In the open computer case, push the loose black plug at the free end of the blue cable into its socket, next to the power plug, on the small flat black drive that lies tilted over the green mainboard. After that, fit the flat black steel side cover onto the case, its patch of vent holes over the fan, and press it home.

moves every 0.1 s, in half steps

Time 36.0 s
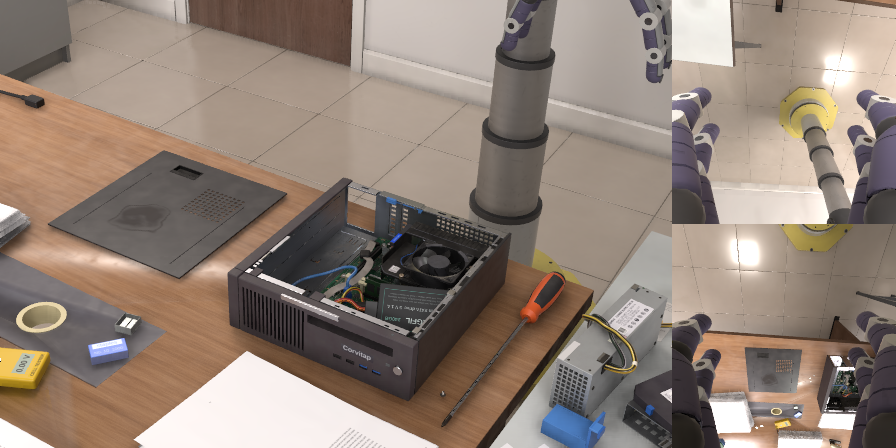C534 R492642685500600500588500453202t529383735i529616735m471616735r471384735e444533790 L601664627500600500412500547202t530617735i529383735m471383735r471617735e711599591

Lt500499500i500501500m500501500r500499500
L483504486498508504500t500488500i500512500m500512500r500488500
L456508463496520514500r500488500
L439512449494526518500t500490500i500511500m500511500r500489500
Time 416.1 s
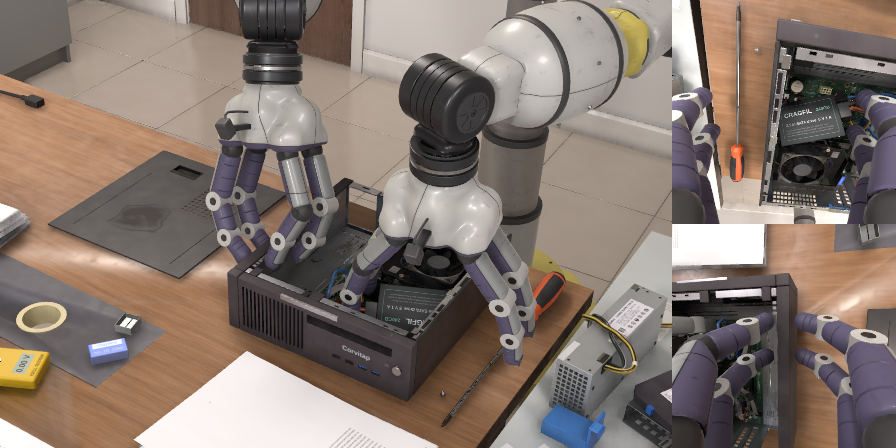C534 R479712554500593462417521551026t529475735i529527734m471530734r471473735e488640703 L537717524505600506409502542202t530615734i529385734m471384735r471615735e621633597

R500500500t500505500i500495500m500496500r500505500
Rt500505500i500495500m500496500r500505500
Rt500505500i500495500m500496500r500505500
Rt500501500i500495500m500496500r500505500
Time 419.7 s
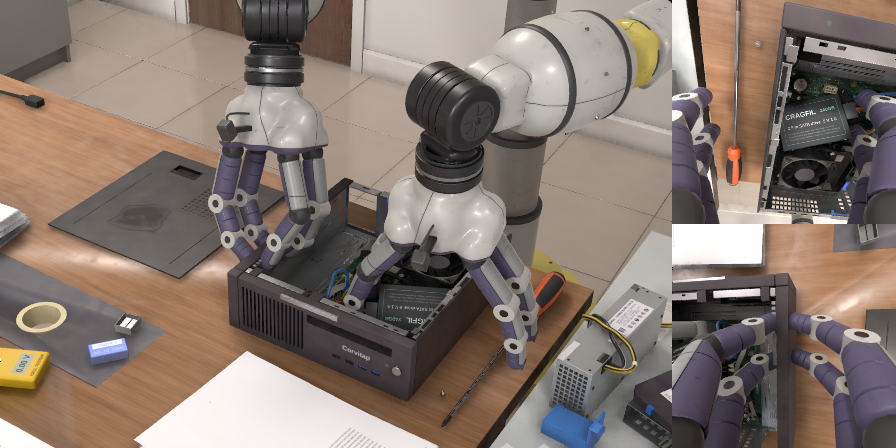C534 R479713554499593463416519551011t529482734i529518733m471521733r471494731e489639703 L538721525504600506408501540202t530616734i529385734m471384735r471615735e627637595

hold
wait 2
Rt501530485r500530484 Lt499498501
hold
hold
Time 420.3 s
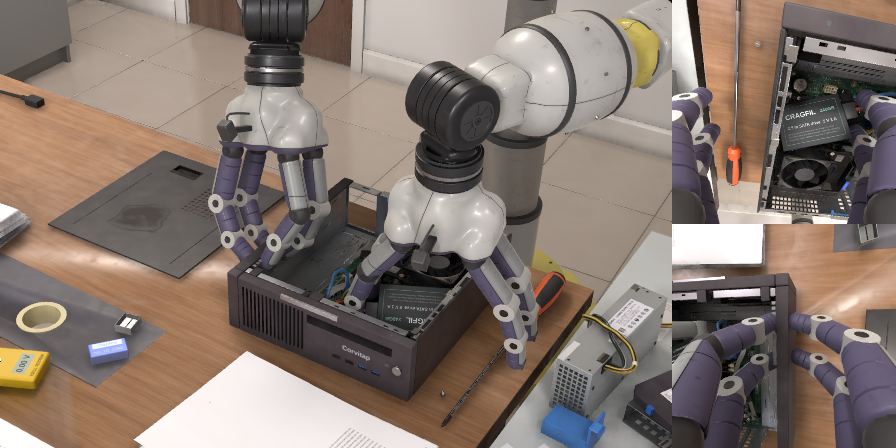C534 R479713554499593463416519551011t529482734i529518733m471521733r471494731e489639703 L538721525504600506408501540202t529616735i529385734m471384735r471615735e627637595

Lt500497501
hold
hold
hold
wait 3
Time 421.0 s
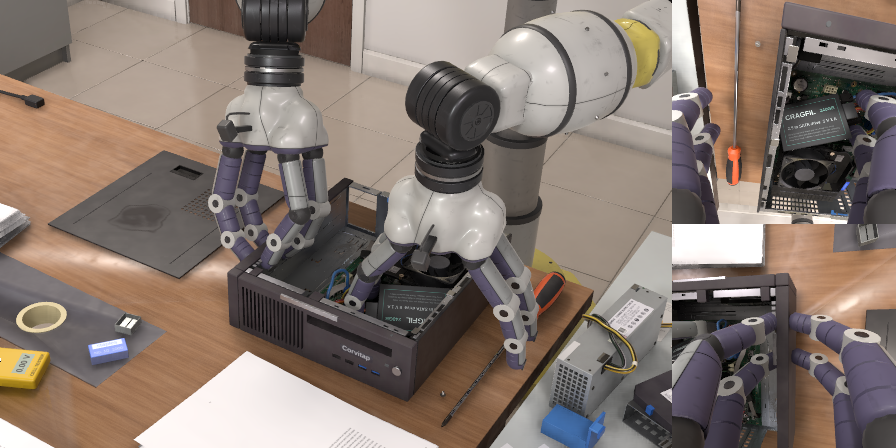C534 R479713554499593463416519551011t530482734i529518733m471521733r471494731e489639703 L538721525504600506408501540202t529616735i529385734m471384735r471615735e627637595

Lt500497500
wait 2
Lt500497501
Rt500531484i500462480r500529484
hold
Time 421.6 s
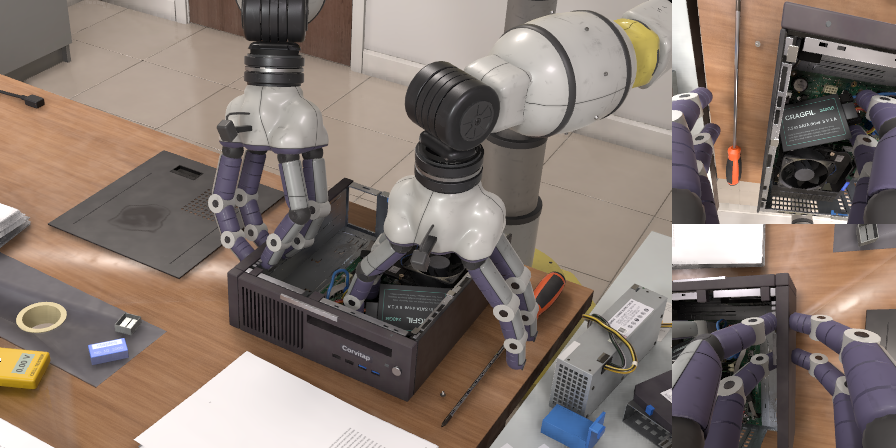C534 R479713554499593463416519551011t529482734i529518733m471521733r471494731e489639703 L538721525504600506408502540202t530615734i529385734m471384735r471615735e626637595

Lt500497502
hold
hold
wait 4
Rr500528485 Lt499497501
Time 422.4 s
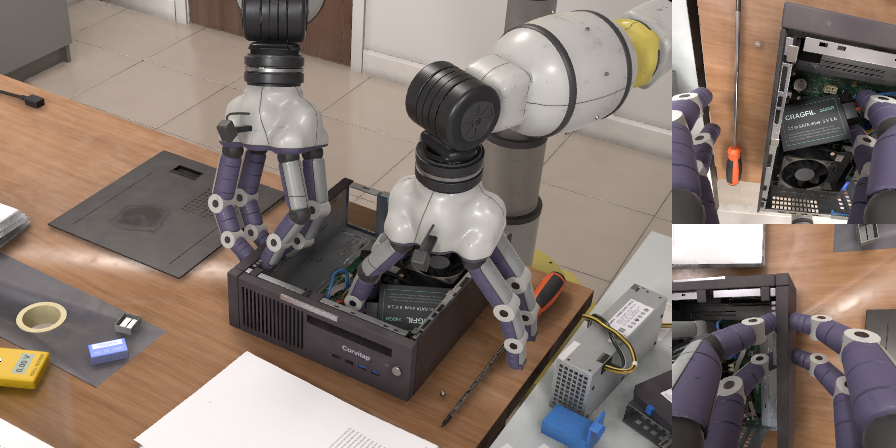C534 R479713554499593463416519551010t529482734i529518733m471521733r471494731e489639703 L538721525504600506408501540202t530615735i529385734m471384735r471615735e627637595

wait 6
Lt500498500
hold
hold
hold
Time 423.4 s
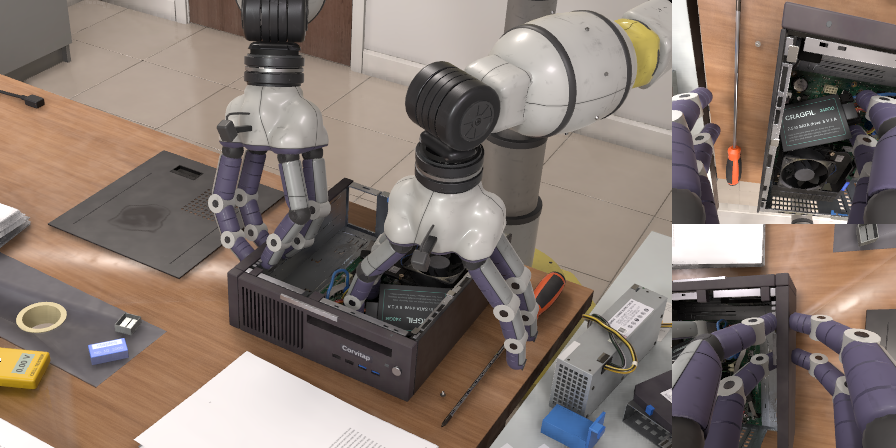C534 R479713554499593463416519551010t529482734i529518733m471521733r471494731e489639703 L538721525504600506408501540202t529616734i529385734m471384735r471615735e627637595

Lt501497501
hold
Rt500531483r500527486
hold
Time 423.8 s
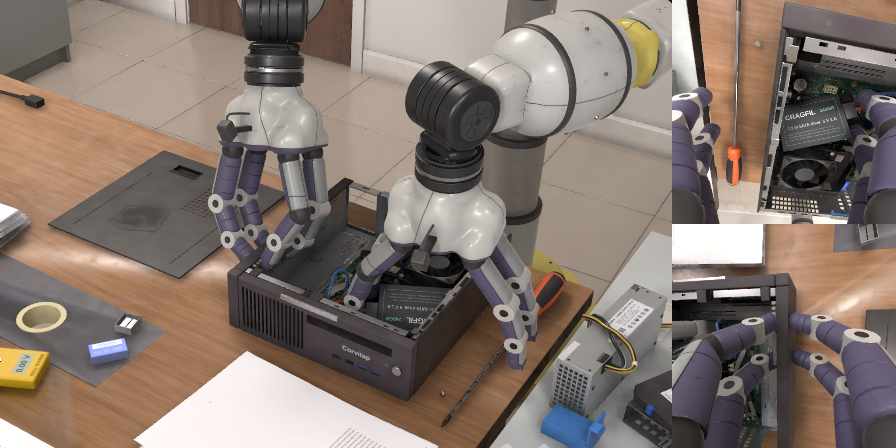C534 R479713554499593463416519551010t529482734i529518733m471521733r471494732e489639703 L538721525504600506408501540202t530616734i529385734m471384735r471615735e627637595

L502500499t500497502
L502500496t499497502
hold
L500500497
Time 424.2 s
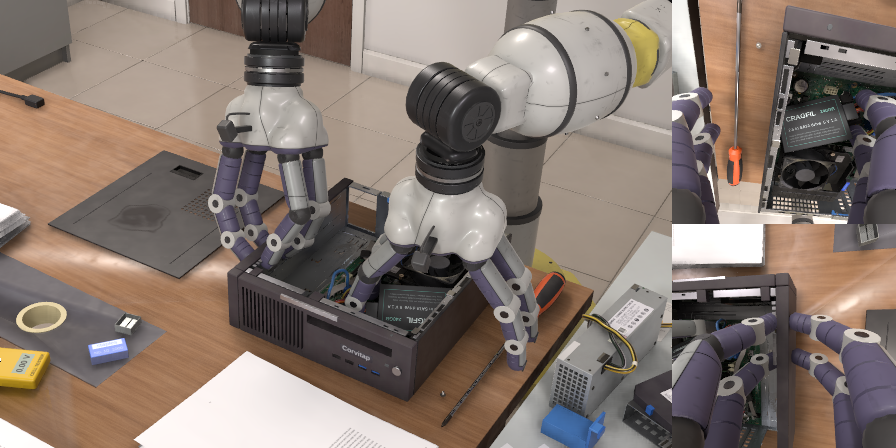C534 R479713554499593463416519551010t529482734i529518733m471521733r471494732e489639703 L538721525504600506408501540202t529615735i529385734m471384735r471615735e626636595

hold
hold
Lt500498500
hold
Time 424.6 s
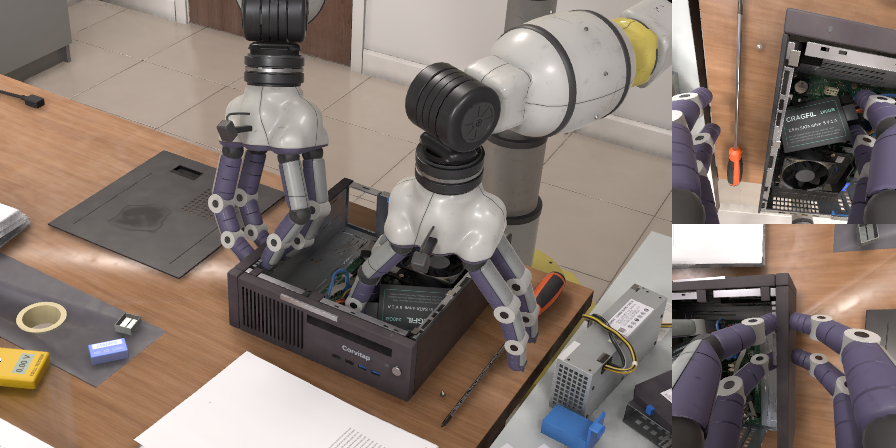C534 R479713554499593463416519551010t529482734i529518733m471521733r471494732e489639703 L538721524504600506408502540202t529614735i529385734m471384735r471615735e625636595

hold
Lt500499500
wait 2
Ri500461479r500526487 Lt500499500
hold
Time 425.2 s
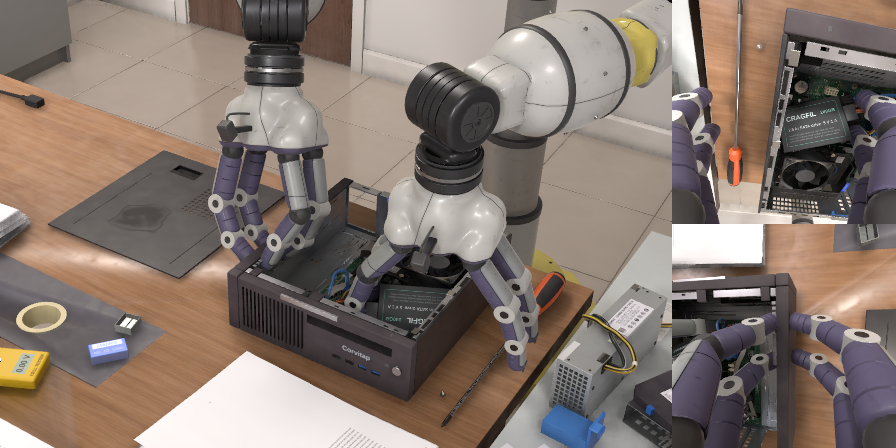C534 R479713554499593463416519551010t529482734i529518733m471521733r471494732e489639703 L538721524504600506408502540202t529615735i529385734m471384735r471615735e625636595

hold
Lt500500501
hold
hold
